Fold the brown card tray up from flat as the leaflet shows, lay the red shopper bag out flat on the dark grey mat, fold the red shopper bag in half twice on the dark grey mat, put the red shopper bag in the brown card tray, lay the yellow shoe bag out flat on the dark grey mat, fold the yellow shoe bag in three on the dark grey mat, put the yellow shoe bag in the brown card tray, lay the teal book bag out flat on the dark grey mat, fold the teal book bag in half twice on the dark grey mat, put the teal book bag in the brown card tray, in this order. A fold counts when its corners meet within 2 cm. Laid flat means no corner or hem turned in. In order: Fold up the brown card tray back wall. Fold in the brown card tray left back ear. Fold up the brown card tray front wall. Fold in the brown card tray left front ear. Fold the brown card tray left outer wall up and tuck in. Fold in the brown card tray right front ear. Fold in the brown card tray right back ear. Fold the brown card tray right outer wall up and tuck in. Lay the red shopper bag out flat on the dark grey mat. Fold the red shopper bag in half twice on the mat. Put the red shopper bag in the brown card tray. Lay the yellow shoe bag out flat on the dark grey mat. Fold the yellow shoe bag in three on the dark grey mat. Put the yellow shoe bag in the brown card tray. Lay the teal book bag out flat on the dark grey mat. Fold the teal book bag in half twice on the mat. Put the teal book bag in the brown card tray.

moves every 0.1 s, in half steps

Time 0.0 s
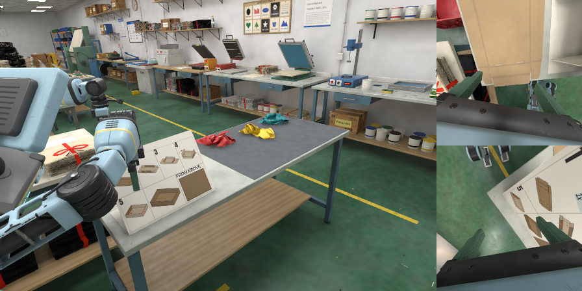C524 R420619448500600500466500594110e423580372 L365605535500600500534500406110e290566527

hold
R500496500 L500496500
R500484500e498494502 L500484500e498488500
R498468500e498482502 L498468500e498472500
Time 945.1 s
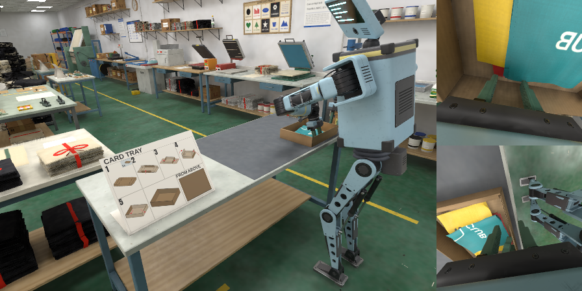C524 R680649652483598486565501424037e761589687 L650666635525596485574491566048e582597591

L500506500
L500508500
L500508500
hold
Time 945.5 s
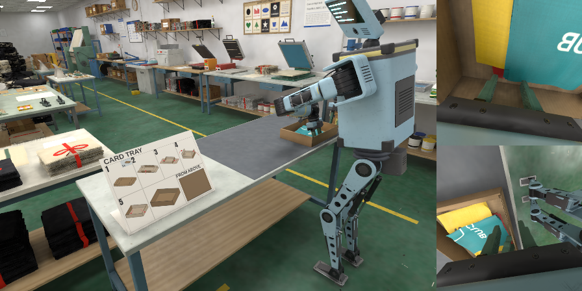C524 R680649652483598486565501424037e761589687 L650667635525596485574491566048e582598591

hold
hold
L502502502502498500496
L503502504502498500492
L505502503502500498500
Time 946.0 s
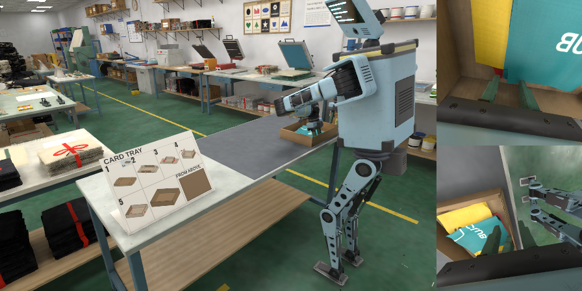C524 R680649652483598486565501424037e761589687 L650668635525596486574490567040e582598590

L505502503502500498495
L505502503
L503502504
L503502504
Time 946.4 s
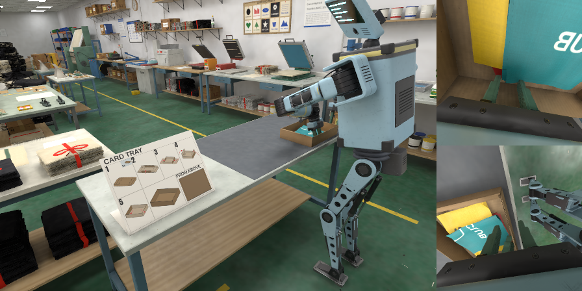C524 R680649652483598486565501424037e761589687 L651668636526596486574489567036e583598591

hold
hold
hold
L500502502502500498494
L503502504504498497490
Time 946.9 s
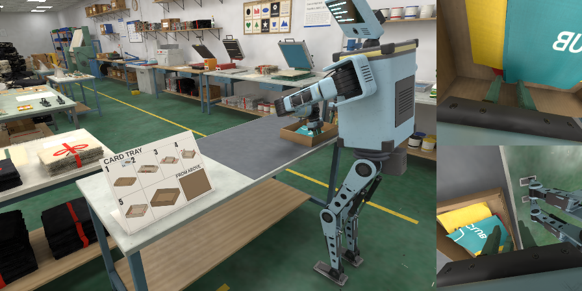C524 R680649652483598486565501424037e761589687 L651667636527595487574488567026e583598591

L503502504
L503502504502500498497
L505502503502500498500
L503502504502498498500
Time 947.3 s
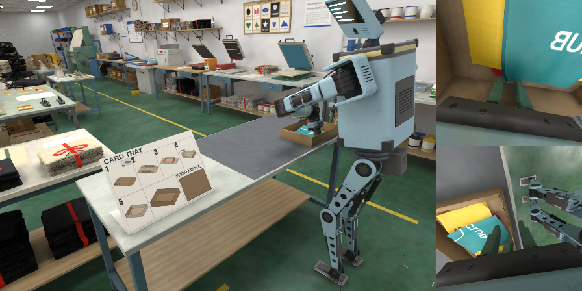C524 R680649652483598486565501424037e761589687 L652667636528595488573487567023e583599590

L503502504
hold
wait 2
L500498500
L500494500
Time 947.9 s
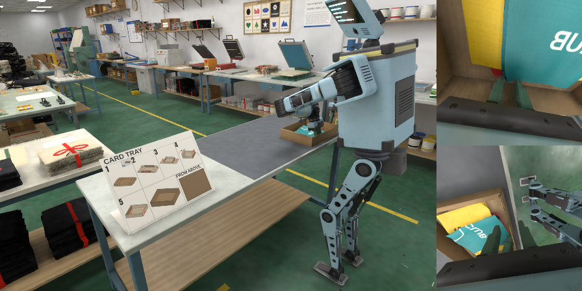C524 R680649652483598486565501424037e761589687 L652667637529595489572486567023e583599590

L500492500
L498490500500502500503
L498488500
L498486500498500502506
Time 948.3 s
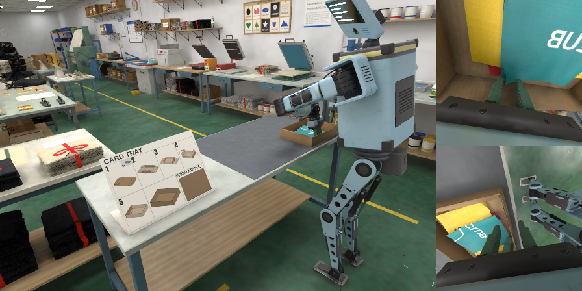C524 R680649652483598486565501424037e761589687 L652665637529595488573486567026e582598590

L498478500
L494466501498502502503
L488464500499502506500
L484464499502502510500
